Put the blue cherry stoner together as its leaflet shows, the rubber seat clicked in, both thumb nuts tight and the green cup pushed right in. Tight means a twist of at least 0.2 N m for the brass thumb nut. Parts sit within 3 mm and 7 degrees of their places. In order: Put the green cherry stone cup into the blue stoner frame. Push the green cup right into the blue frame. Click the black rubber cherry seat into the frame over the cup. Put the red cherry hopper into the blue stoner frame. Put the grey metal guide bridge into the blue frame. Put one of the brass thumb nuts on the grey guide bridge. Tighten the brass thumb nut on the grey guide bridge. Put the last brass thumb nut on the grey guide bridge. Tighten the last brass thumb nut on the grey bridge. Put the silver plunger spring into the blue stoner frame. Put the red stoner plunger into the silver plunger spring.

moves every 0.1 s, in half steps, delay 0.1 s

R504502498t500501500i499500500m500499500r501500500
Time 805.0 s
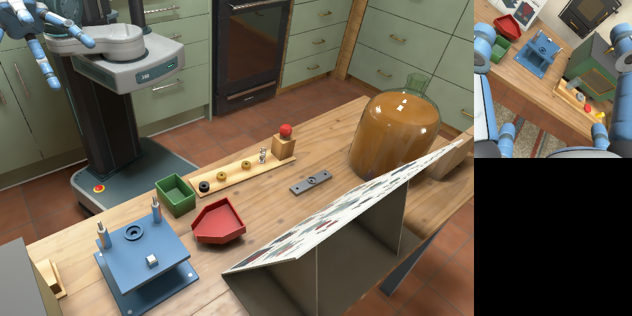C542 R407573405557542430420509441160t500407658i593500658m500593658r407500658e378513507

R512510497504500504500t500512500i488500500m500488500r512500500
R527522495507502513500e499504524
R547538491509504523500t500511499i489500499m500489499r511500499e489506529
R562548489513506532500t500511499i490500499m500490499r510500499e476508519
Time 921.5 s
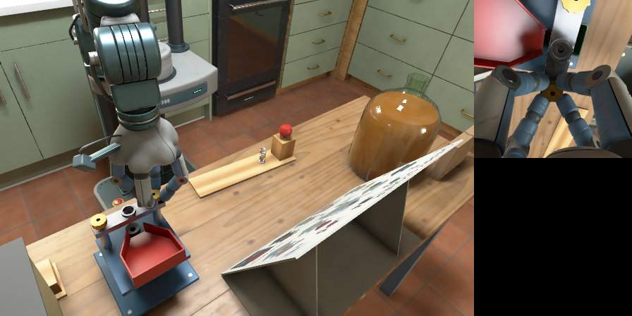C542 R469609349500600500525500597019t500481658i519500657m500519657r480500658e442522409

R502502498502618500500
R500502498500618500500t500515493i481500490r521500489
R500502498500618500500
R502502498500618500500t500515493i480499489m500479489r522499488e490490515
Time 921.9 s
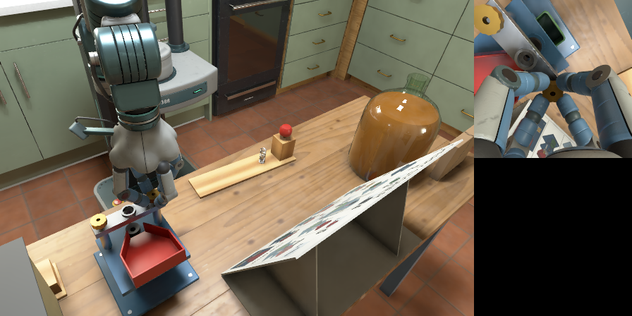C542 R469609349500600500584500554019t500481658i519500657m500519657r480500658e444521409

R500502498502616500500
R500502498502616500500
R500502498500618500500i481499490m500480489
R500502498500618500500
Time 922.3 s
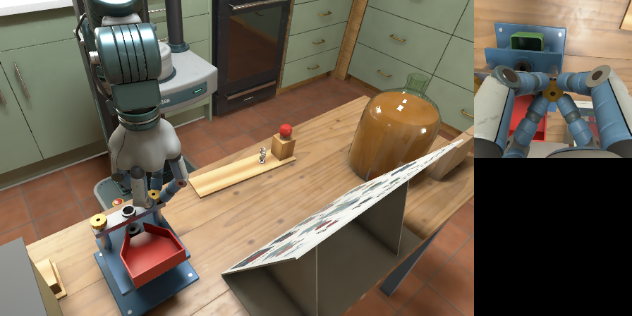C542 R469609349500600500593500462019t500481658i519500657m500519657r481500658e445521409

R500504498502618500500t500514493i481499490r521499489
R500502498502618500500
R500502498500618500500
R500504498500618502500
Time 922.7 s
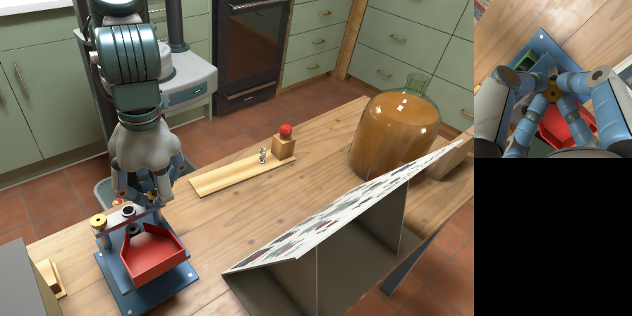C542 R469609349500600500532500405019t500481658i519500657m500519657r481500658e448520410

R500504498500618500500
R500502498500616500500e494490517
R500502498500616500500
R500504498500618500500
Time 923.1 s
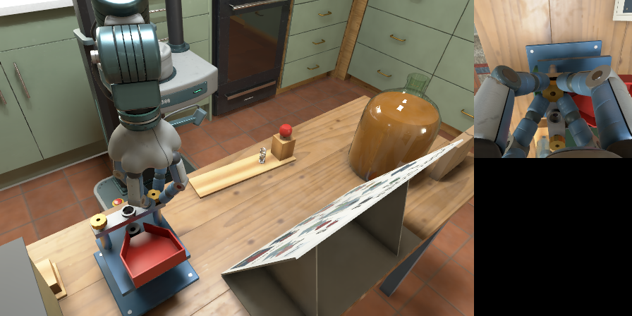C542 R469609349500600500460500408019t500481658i519500657m500519657r481500658e450519410

R500504498500618500500
R500502498500618500500
R500502498500618500500
R500504498500618500500
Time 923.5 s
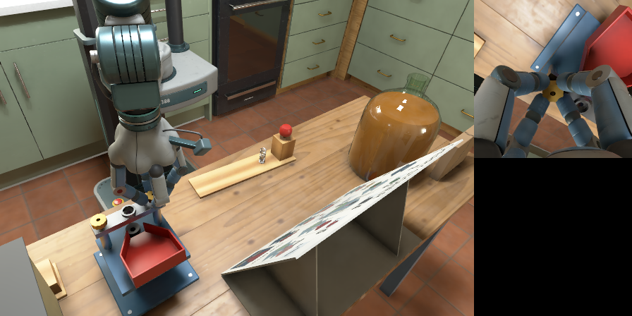C542 R469609349500600500402500481019t500481658i519500657m500519657r481500658e453519411

R500504498500616500500
R500504498500616500500t500511495i486499492m500485492r516499492
R500504498500618502500t500504499i495500498m500495498r505500498
R500502498500610502500t500499500i501500500m500501500r499500500e502492520
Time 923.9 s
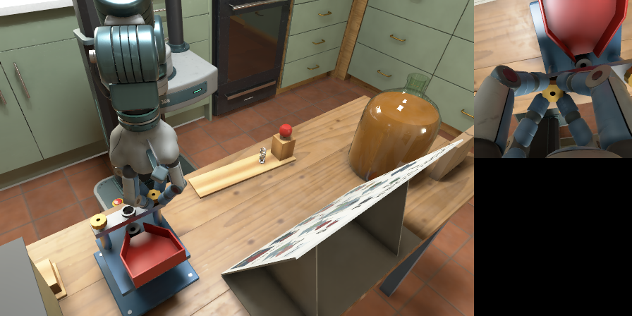C542 R469609349500600500421500561020t500480658i519500657m500519657r480500658e457518412

R500504498500570500500t500497500i503500500m500503500r497500500
R500504498500518500500t500495500i505500500m500505500r495500500
R502500498500458500500t500489499i511500500m500511500r489500499
R502496498500410500500t500490499i508500500m500508500r491500499
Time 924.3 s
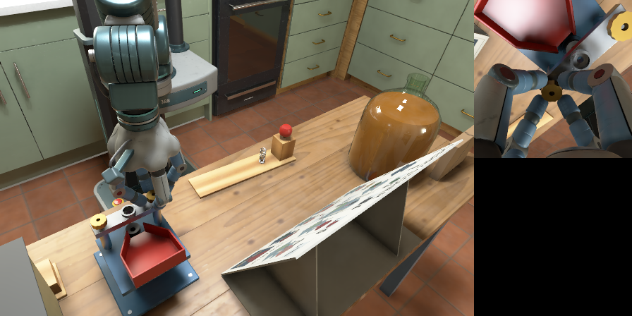C542 R469610349500600500439500579028t500476658i523500657m500523657r476500658e457518412

R500494496500386500500t500495500r495500500
R502496496500382500500r499500500
R502500496500382500500t500501500
R502502498500382500500
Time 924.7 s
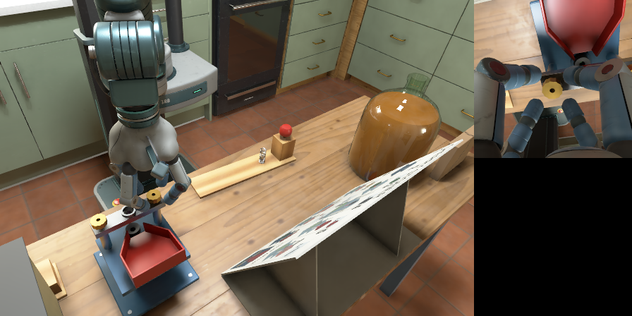C542 R469608349500600500401500511042t500469658i530500657m500530657r469500657e454518412

R500502496500384500500
R502502496502384500500e469496511
R502502496502382500500
R500504498500382500500
